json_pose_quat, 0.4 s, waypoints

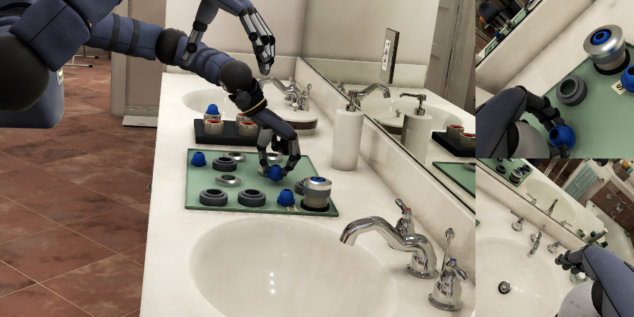R 391 -420 335, 0 0 -100, 98 -20 0, 96, tips 15 -12 123, 21 106 124, 4 106 125, -13 107 122, -28 104 102. L 595 -34 39, 0 0 -100, -98 20 0, 23, tips 15 -28 125, 24 -65 126, 6 -67 126, -10 -40 62, -21 -39 56. Base. Camera 202 -1426 497, 21 93 -29, 98 -19 8
{"right": {"position": [0.391, -0.420, 0.335], "rotation": [0.002, -0.774, -0.634, 0.001], "gripper": 0.096, "thumb": [0.015, -0.012, 0.123], "index": [0.021, 0.106, 0.124], "middle": [0.004, 0.106, 0.125], "ring": [-0.013, 0.107, 0.122], "little": [-0.028, 0.104, 0.102]}, "left": {"position": [0.595, -0.034, 0.039], "rotation": [0.002, -0.632, 0.775, 0.000], "gripper": 0.023, "thumb": [0.015, -0.028, 0.125], "index": [0.024, -0.065, 0.126], "middle": [0.006, -0.067, 0.126], "ring": [-0.010, -0.040, 0.062], "little": [-0.021, -0.039, 0.056]}, "base": [0.000, 0.000, 0.000]}

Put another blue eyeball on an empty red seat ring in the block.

{"left": {"position": [0.599, 0.052, 0.069], "rotation": [0.000, -0.667, 0.745, 0.002], "gripper": 0.009, "thumb": [0.016, -0.037, 0.123], "index": [0.023, -0.060, 0.125], "middle": [0.006, -0.060, 0.124], "ring": [-0.010, -0.041, 0.057], "little": [-0.021, -0.040, 0.053]}}
